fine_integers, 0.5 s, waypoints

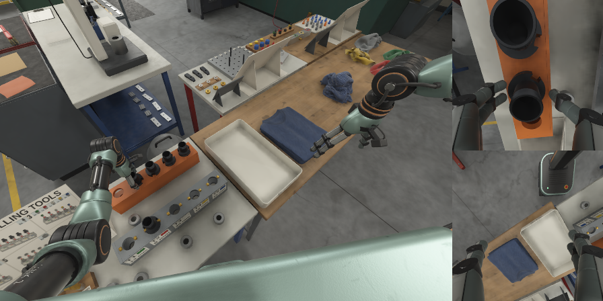R 394 -395 421, 0 0 -100, 0 100 0, 126, tips 0 -75 146, 12 74 147, -12 74 147. L 555 329 123, 0 0 -100, -93 -36 0, 68, tips 0 43 145, 12 -42 147, -12 -42 147. Base. Camera 126 -12 875, 56 -9 -82, -16 -99 0
39425,-39492,42064,2,-31402,-22,12610,0,-7488,14559,1151,7363,14674,-1151,7363,14674,55518,32927,12295,25885,-17785,-6,6795,0,4348,14508,1152,-4153,14652,-1151,-4161,14653,0,0,0

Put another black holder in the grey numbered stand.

39382,-39495,42078,1,-31413,-18,12610,0,-7487,14560,1151,7360,14675,-1152,7360,14675,55509,32863,11153,25934,-17816,30,3894,0,304,13383,1151,-969,14021,-1152,-965,14016,2,-3,-1
